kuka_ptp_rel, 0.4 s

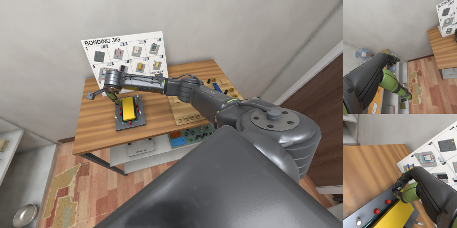R joints 60 19 -65 77 33 -69 47, 611 -58 60, 0 0 -100, 99 13 0, 10, tips 15 33 124, 23 58 125, 6 57 125, -10 43 56, -22 42 51. L joints 126 70 -73 101 92 -105 31, 402 371 477, 0 0 -100, -100 0 0, 96, tips 15 12 123, 21 -106 124, 4 -106 125, -13 -107 122, -28 -104 102. Torso joints 425. Base. Head -37 56. Camera 80 -40 582, 44 -33 -83, -60 -80 0

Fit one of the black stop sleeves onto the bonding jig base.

R: PTP_REL {A1 -0.85, A2 -0.16, A3 -0.21, A4 -0.92, A5 -0.65, A6 1.29, A7 -0.05}
R: GRIP(0.0)
